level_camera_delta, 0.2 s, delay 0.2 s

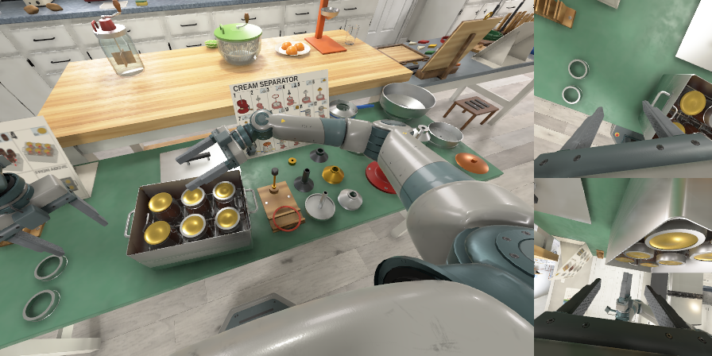R -228 443 363, -84 27 -47, 49 0 -87, 100. L -459 481 194, 1 100 0, 66 0 75, 90. Base. Camera 655, 0 79 61, 100 0 0

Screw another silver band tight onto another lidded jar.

R499500501499501501500 L375537477500473501500 B500500500
